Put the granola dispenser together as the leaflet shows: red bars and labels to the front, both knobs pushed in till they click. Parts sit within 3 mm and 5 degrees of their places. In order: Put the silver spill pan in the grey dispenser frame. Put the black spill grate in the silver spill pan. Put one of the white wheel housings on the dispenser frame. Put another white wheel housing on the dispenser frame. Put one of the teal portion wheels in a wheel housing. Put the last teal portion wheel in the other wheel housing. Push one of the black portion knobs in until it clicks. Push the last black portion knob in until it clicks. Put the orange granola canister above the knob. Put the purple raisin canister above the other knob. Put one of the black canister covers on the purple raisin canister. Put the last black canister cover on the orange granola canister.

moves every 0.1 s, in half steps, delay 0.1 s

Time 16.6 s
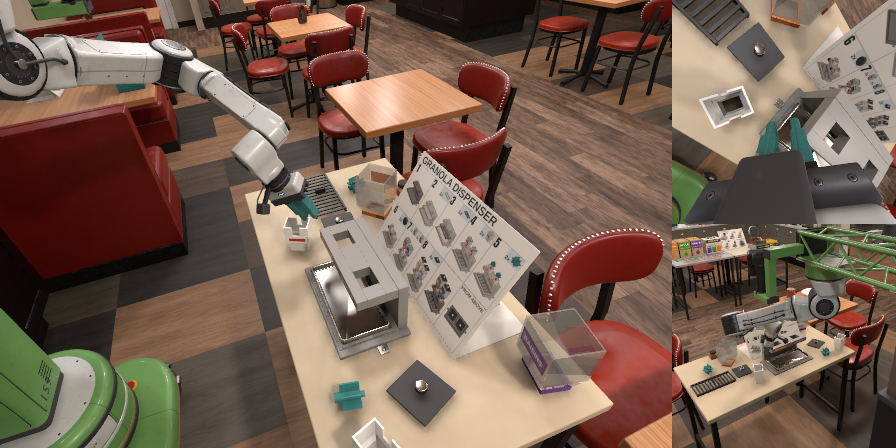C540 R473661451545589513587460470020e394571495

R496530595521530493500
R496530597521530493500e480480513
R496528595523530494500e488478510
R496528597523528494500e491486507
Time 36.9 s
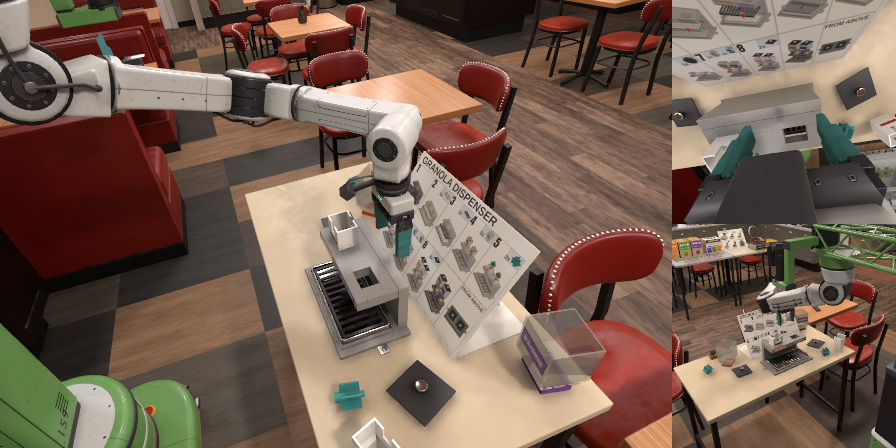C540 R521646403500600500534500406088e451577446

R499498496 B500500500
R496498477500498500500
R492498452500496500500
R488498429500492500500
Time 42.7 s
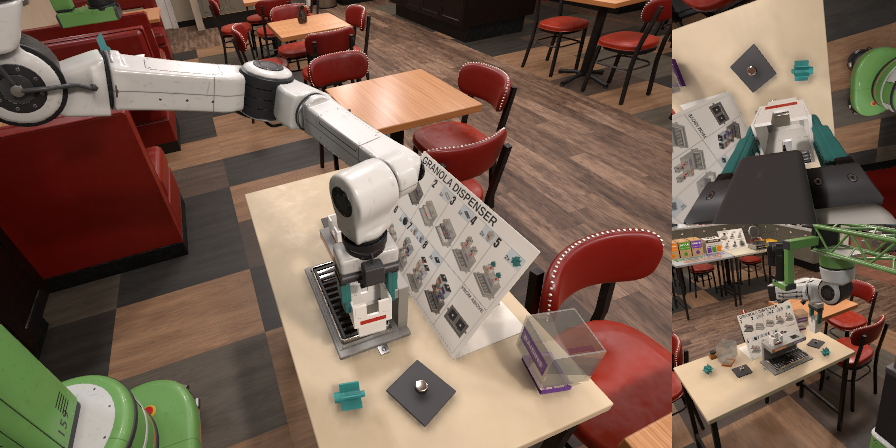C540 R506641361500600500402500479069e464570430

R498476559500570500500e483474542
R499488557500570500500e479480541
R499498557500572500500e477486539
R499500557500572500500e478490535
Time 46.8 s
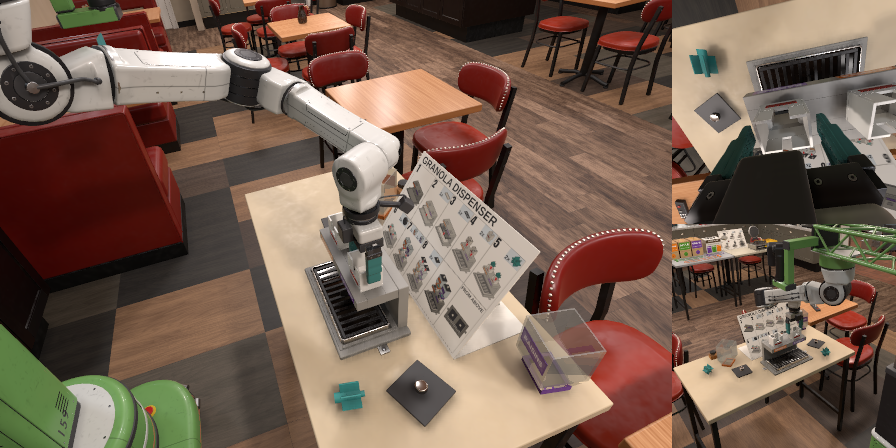C540 R506653394500600500466500594088e451569450

R486464437500452500500
R482488416500436500500
R479522407500430500492
R479558407500430500500
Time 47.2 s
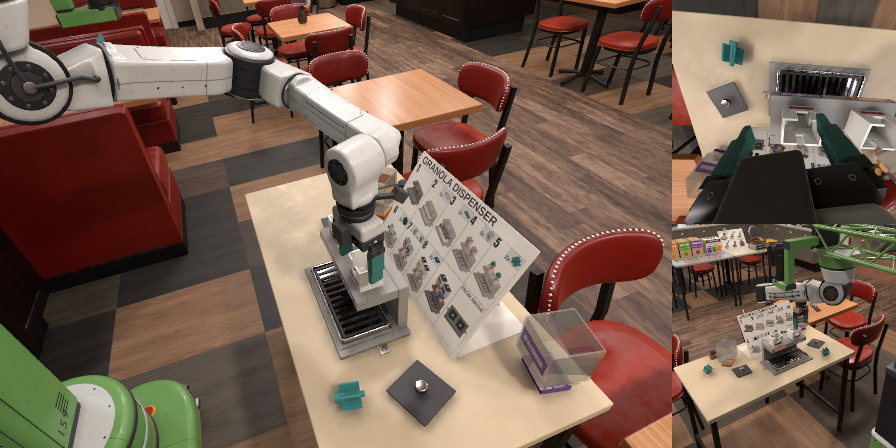C540 R503645383500600500438500579088e455566446

R480584412500432500500e521564433
R480594414500432500500e516568428
R481592418500434500500e510568427
R481590420500438500500e504568426
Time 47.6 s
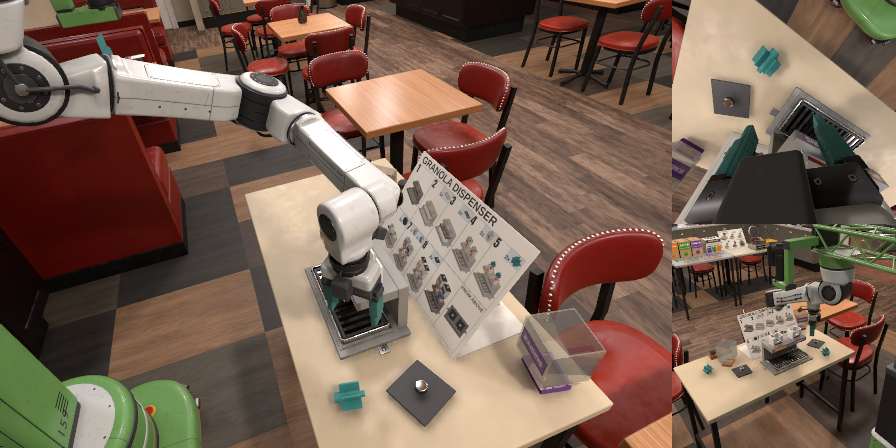C540 R499660364500600500408500540080e459579433

R484580428500446500500e499560431
R486568441500454498500e495548442
R489552456500464498500
R492540464498472500500
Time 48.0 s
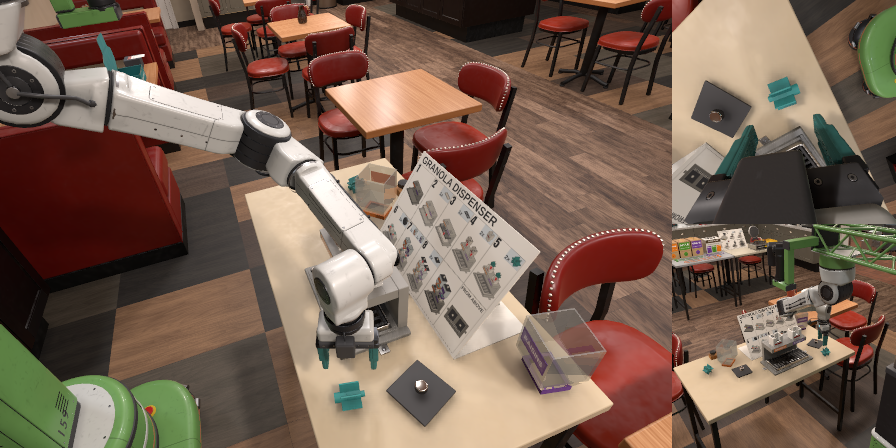C540 R495677349500600501400500501080e459591418

R496526477498482500500
R498512489
hold
hold
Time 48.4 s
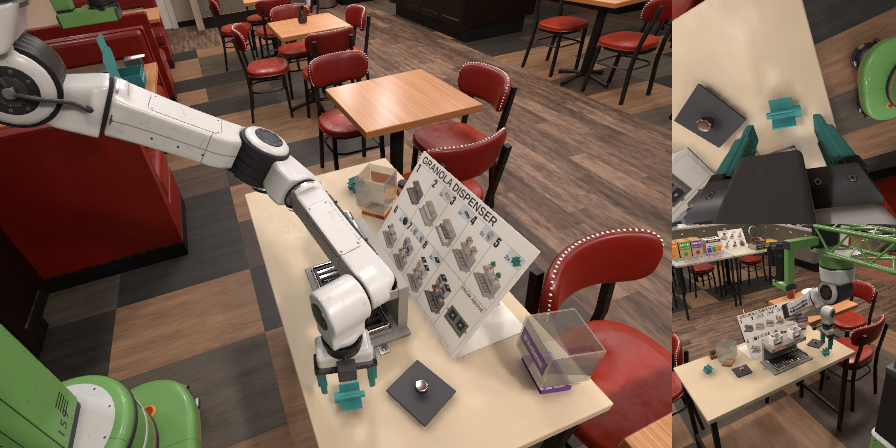C540 R494684344500600500401500487080e458596413

R500520500
R500542500502500498500
R500554500
R500548500
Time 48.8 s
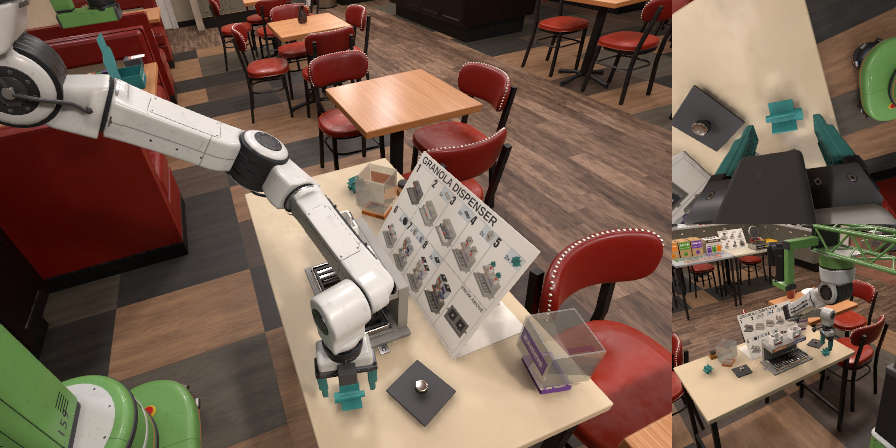C540 R494688344500600500401500487080e458598411

R500536500
R498526500500500500471
R500514500
R500506500
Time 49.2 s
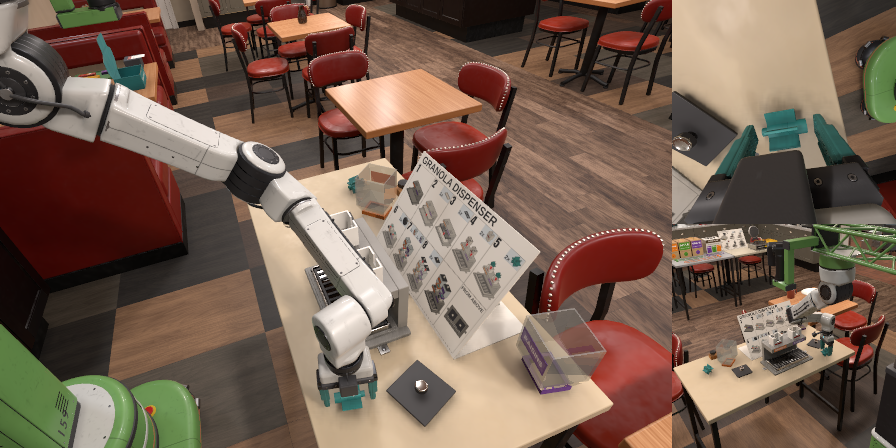C540 R494696344500600501401500487080e456601407

R500502500
hold
hold
hold
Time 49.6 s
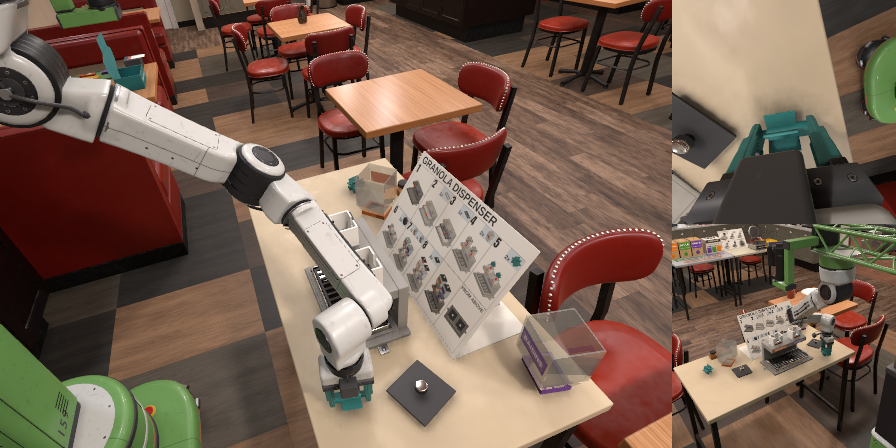C540 R494697344500600501401500487061e456602407

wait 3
R500502500
hold
hold
R500476502e508486513
R499450504e512474526
R503424517500498500500e513466543
R506412527500496502500e510462552
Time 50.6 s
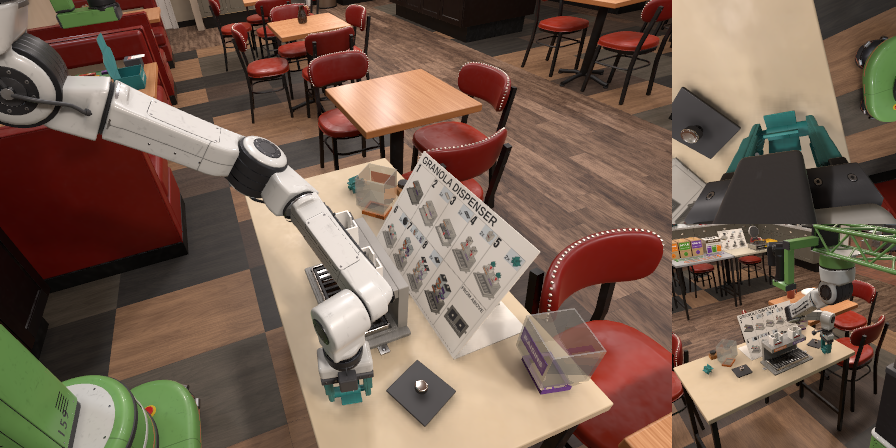C540 R494690345501600501401501487061e457599410

R511404544500494500500e506456564
R513402555500494500500e501454567
R512404561500492502500e497454568
R514404563500492502500e495454564
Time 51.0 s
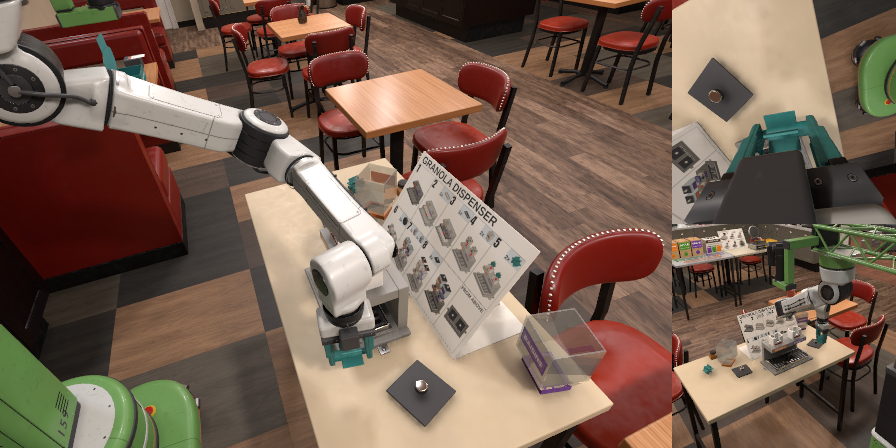C540 R497671354501600500401501483061e458590422

R514404563500492500500e494450562
R514406563500492500500e492450558
R515408565500492502500e489450555
R515412569500492502500e485452554
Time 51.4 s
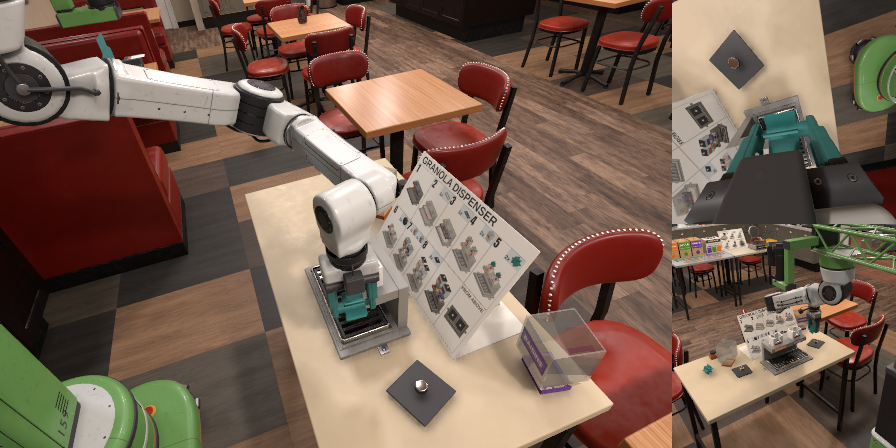C540 R499651367501600500403501477061e457580436

R517434582500490500500
R519462590500488500500
R520486588500488502500
R516502574500490500500
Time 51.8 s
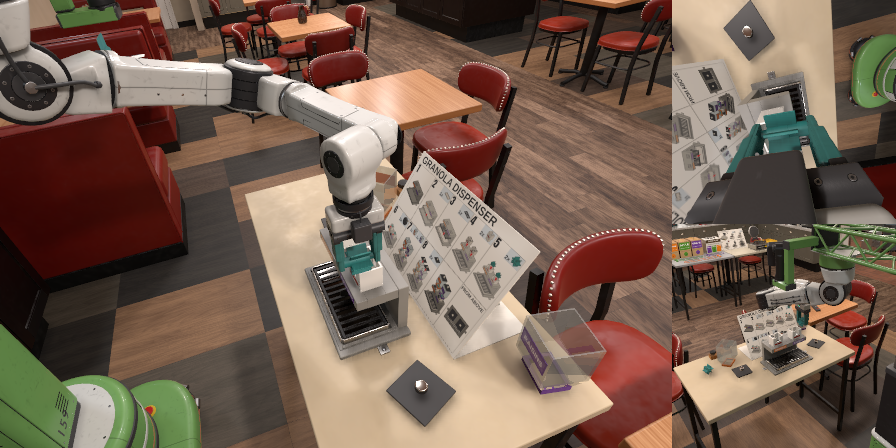C540 R503639385500600500405500470061e452573447

R510520548
R505528529502498500500
R502522512
hold
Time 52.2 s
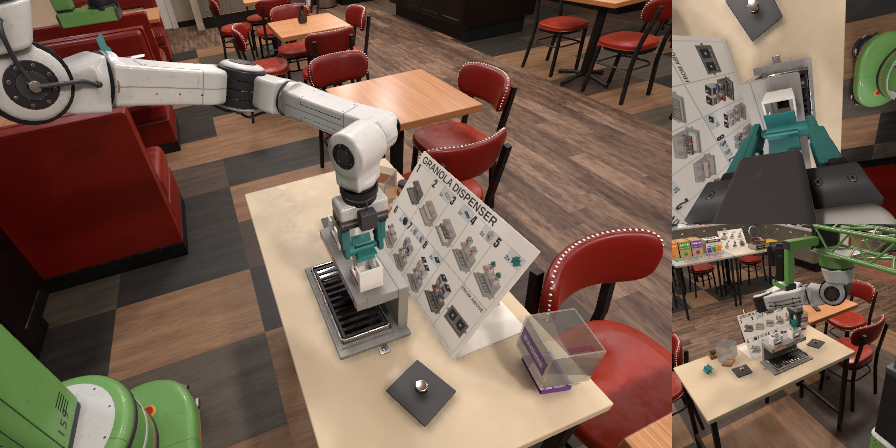C540 R505643394500600500406500467061e447574451

hold
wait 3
R500498498
hold
hold
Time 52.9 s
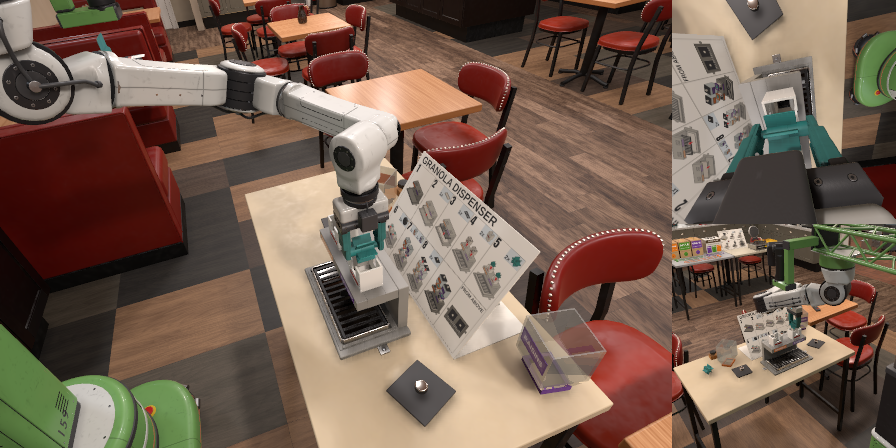C540 R505644394500600500406500466061e447574451

R500498500
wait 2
R500502500498498498500
R500508500e498500502
R500516500
R500524500
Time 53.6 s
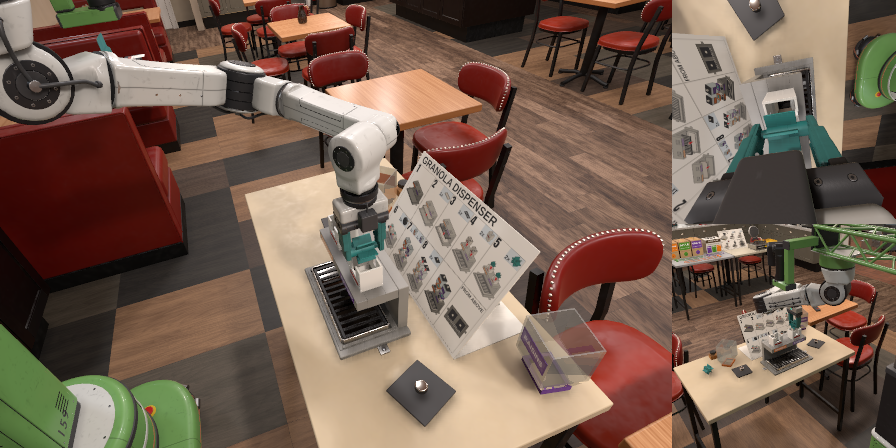C540 R506644394501600500406501466061e447575452

R500534500
R500538500
R500538500
R498534500
